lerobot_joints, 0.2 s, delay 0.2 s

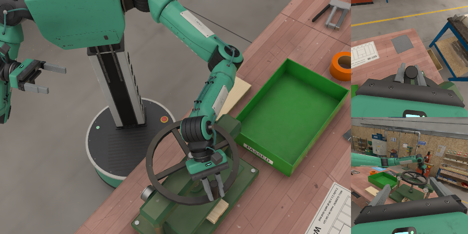R joints 38 23 -12 138 -104 68 -21, 460 -56 511, 34 94 -7, 89 -29 36, 110. L joints 74 41 -53 74 43 -77 -142, 843 402 368, 65 17 -74, 25 -97 0, 24. Torso joints 859. Camera 1297 341 1530, -53 -2 -84, 9 99 -8
{"right_j1.pos": 37.6, "right_j2.pos": 23.2, "right_j3.pos": -11.7, "right_j4.pos": 138.2, "right_j5.pos": -103.9, "right_j6.pos": 68.0, "right_j7.pos": -20.8, "right_grip.pos": 100, "left_j1.pos": 73.7, "left_j2.pos": 40.9, "left_j3.pos": -53.1, "left_j4.pos": 74.1, "left_j5.pos": 43.4, "left_j6.pos": -76.9, "left_j7.pos": -141.9, "left_grip.pos": 22, "t1.pos": 859.2}

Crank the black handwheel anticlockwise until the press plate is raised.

{"right_j1.pos": 37.6, "right_j2.pos": 23.3, "right_j3.pos": -11.8, "right_j4.pos": 138.0, "right_j5.pos": -104.1, "right_j6.pos": 67.9, "right_j7.pos": -20.7, "right_grip.pos": 100, "left_j1.pos": 67.6, "left_j2.pos": 55.2, "left_j3.pos": -49.2, "left_j4.pos": 87.3, "left_j5.pos": 49.5, "left_j6.pos": -76.7, "left_j7.pos": -143.0, "left_grip.pos": 18, "t1.pos": 859.2}
